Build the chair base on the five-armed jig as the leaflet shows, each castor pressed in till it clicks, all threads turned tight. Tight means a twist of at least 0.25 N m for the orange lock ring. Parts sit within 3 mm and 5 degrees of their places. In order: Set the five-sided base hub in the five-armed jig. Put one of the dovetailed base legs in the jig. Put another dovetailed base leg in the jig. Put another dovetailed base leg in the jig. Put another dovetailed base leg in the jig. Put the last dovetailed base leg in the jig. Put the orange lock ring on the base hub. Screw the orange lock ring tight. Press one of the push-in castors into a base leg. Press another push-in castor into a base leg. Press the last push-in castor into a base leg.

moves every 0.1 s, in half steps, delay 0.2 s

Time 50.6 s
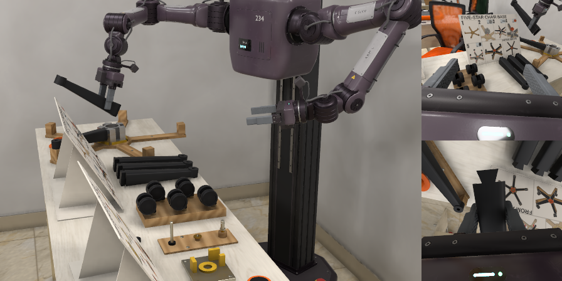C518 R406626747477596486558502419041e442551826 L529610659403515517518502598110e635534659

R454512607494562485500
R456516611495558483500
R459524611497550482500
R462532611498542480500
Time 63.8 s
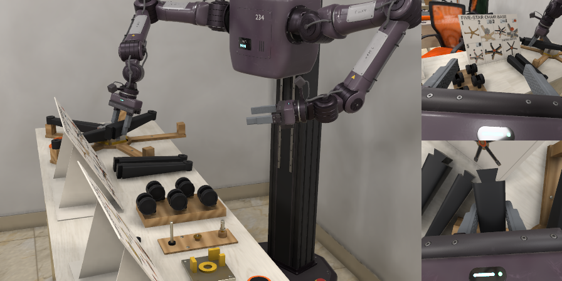C518 R418649747473595485416484552041e441550823 L529610659403515517518502598110e635534659

R502496501
hold
hold
hold
hold
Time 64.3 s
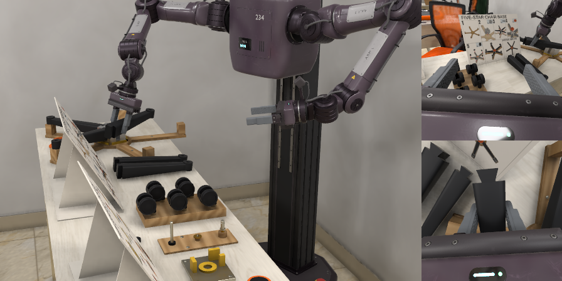C518 R418649749473595486415483549041e442550826 L529610659403515517518502598110e635534659

R503498500
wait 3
B496499498
B485495491
B470490482
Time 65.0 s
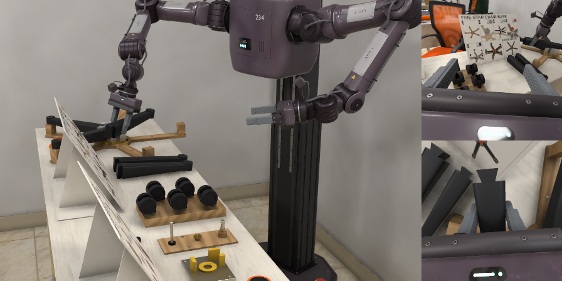C518 R418649749473595486415483549041e442550825 L529610659403515517518502598110e635534659

B458487474
B451485470
B450485470
B455487474
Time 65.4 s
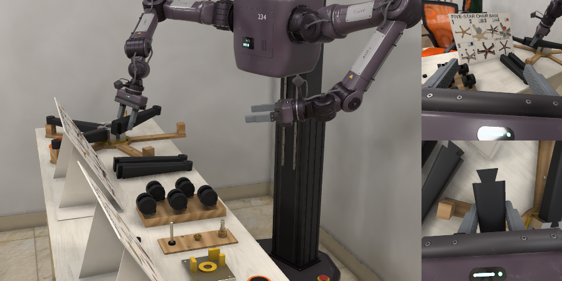C518 R423649765472595487417483554041e452550843 L529610670404515522523502597110e636533666

R498500493503500500500 B467490480
B483494489
R496500492
hold
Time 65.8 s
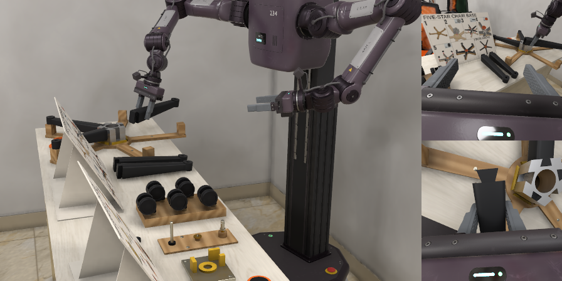C518 R436649797471595489422483561041e470550869 L534610693406514530531503595110e639534678

hold
hold
hold
hold
